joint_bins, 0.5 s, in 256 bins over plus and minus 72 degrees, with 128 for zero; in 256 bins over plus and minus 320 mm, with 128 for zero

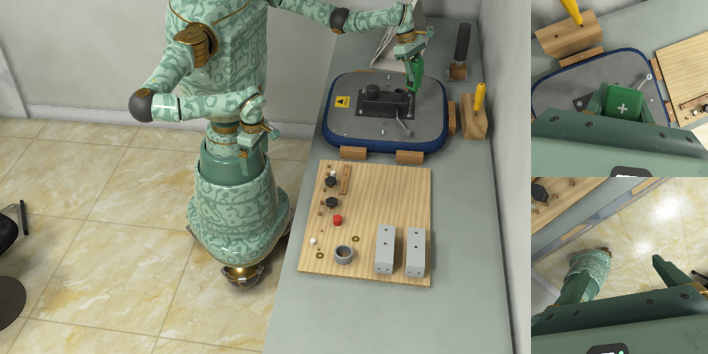R joints 94 87 -90 123 121 -106 69, 359 -407 202, -1 0 -100, 0 -100 0, 110. L joints 70 14 -33 67 76 -115 46, 676 168 236, 38 -14 -91, -31 -95 1, 42. Torso joints 331. Base. Camera 1085 -1614 1367, -38 65 -66, 89 45 -6

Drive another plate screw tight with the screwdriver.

128 128 128 128 128 128 128 255 127 128 128 127 126 131 126 3 128 128 128 128
